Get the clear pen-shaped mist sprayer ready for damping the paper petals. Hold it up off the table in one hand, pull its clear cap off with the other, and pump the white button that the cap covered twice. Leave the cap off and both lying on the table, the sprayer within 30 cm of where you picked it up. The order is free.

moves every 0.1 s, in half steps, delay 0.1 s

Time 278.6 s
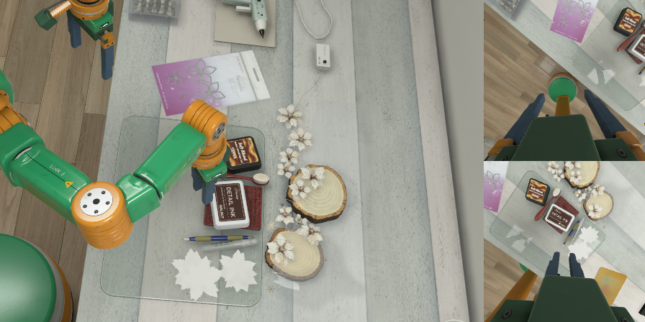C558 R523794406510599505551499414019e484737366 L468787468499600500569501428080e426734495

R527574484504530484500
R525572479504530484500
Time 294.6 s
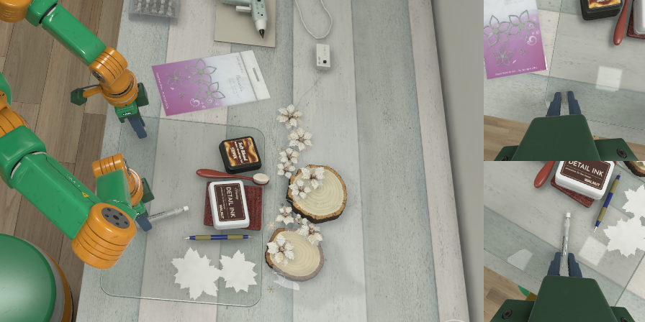C558 R498836412525596511540500408014e485750364 L492837463526596506523500403013e434762480

R500500502500500500500
hold
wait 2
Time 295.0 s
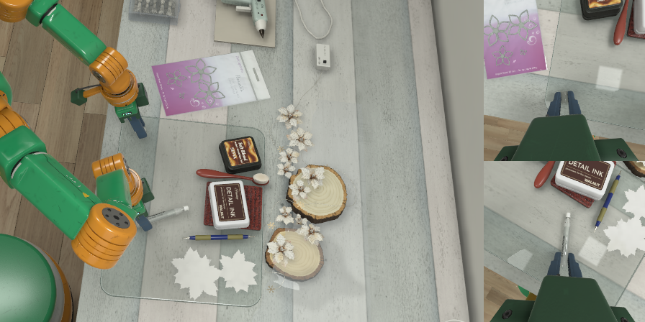C558 R498836412525596511540500408014e485750364 L492837463526596506523500403013e434762480

R498502500500500502518 L496508499500500502519
L496504499
R498502500 L498502500
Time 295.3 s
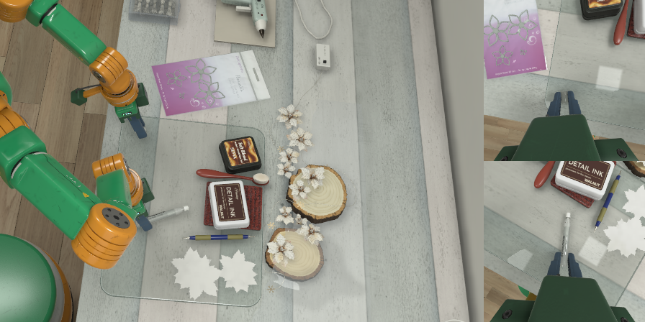C558 R498836412525596511540500408021e485750364 L492837463525597506523500403017e434762480

R498500500
R498494498 L499494496
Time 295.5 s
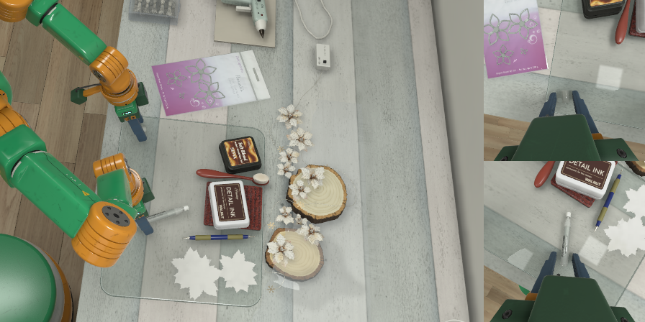C558 R498836413524596511540500408031e485749364 L492837464525597506523500403032e434762480

R500482498498500500500 L499484496
R506462501 L498466500
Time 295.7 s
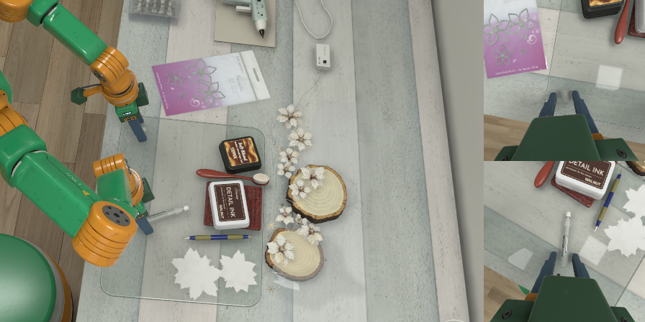C558 R498836412524596511540500408032e485749364 L492837463525597506523500403032e434762480

R512446504500500500500 L496448501
R521436505 L496434501
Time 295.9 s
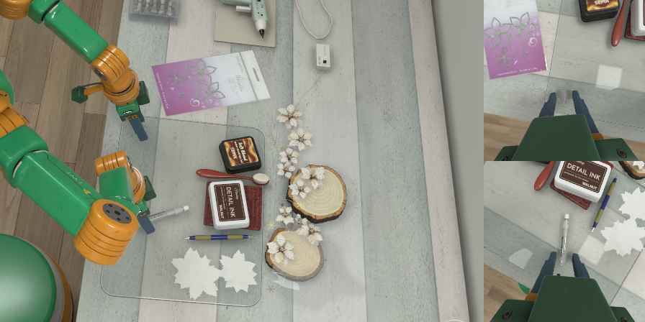C558 R499832412524597510540500408032e485745364 L493833463525597506523500403032e434760481

R529432506 L496430499
R527446506 L496446499
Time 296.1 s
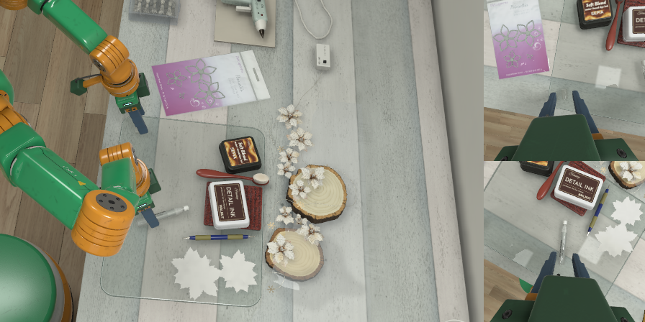C558 R501825413524597510540500408032e484739365 L492827463525597506523500403032e434755483

R520466505 L496466499
R510484501 L496484499
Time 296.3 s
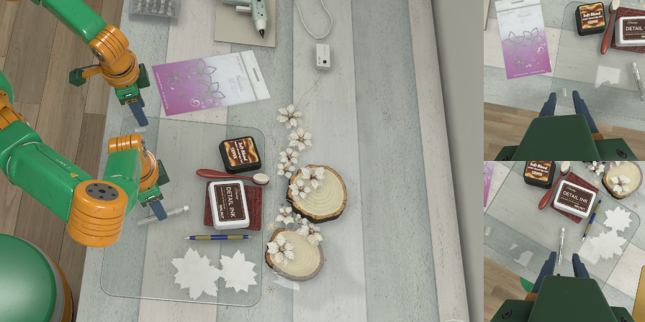C558 R504819413524597510540500408032e482734365 L492820463525597506523500403032e434752484

hold
hold
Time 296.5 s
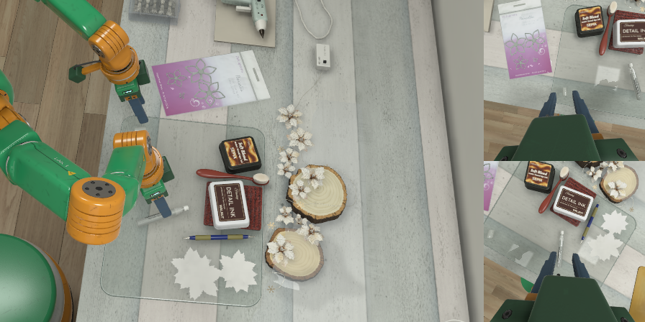C558 R506817413523597510540500408032e482732365 L492818463525597506523500403032e434751484

hold
hold
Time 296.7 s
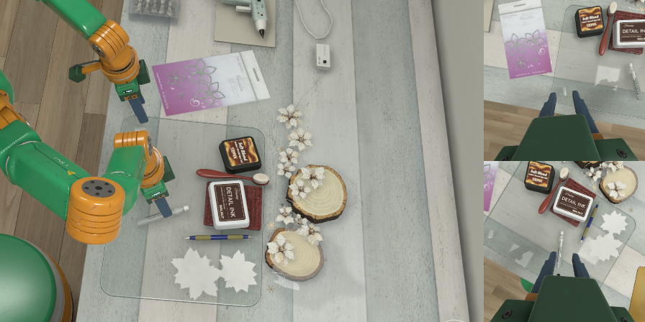C558 R506817413524597510540500408032e481732365 L492818463525597506523500403032e434751484

hold
hold
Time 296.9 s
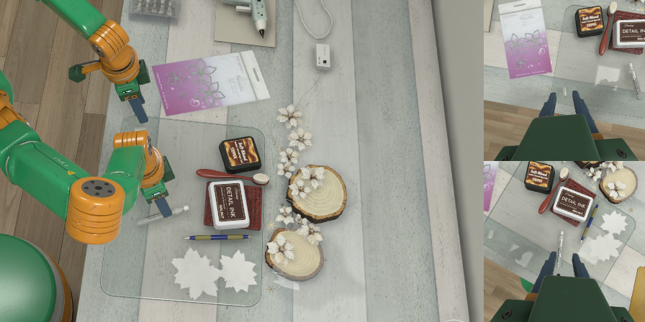C558 R506817413524597510540500408032e481732365 L492818463525597506523500403032e434751484

hold
hold
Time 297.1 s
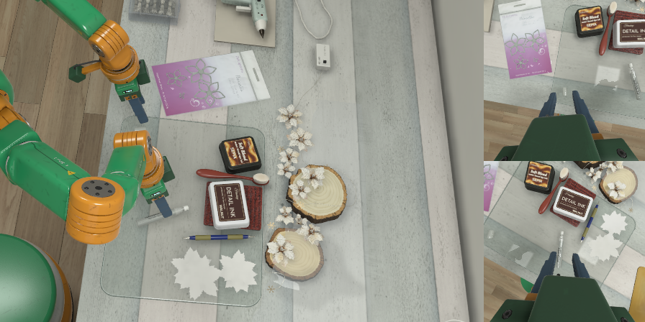C558 R506817413524597510540500408032e481732365 L492818463525597506523500403032e434751484

hold
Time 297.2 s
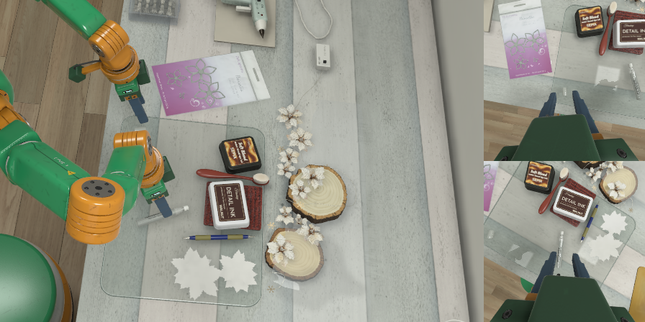C558 R506817413524597510540500408032e481732365 L492818463525597506523500403032e434751484

hold
hold
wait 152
done
